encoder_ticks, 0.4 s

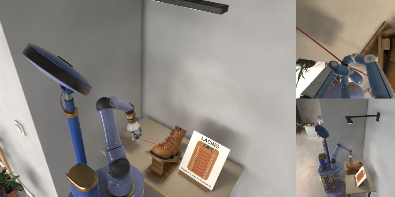R joints -65 44 -40 103 17 53 114, 436 204 930, -2 -28 -96, -6 -96 28, 10, tips 0 27 97, 5 0 131, -6 1 132. Torso joints 584. Base. Camera -517 -618 2174, 65 50 -57, 62 -79 2
1306,2543,1593,3218,2240,2645,3340,10,0,27,97,5,0,131,-6,1,132,584,0,0,2048

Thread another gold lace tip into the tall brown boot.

1301,2492,1588,3207,2240,2675,3333,0,0,28,98,-2,-1,127,1,0,128,584,0,0,2048
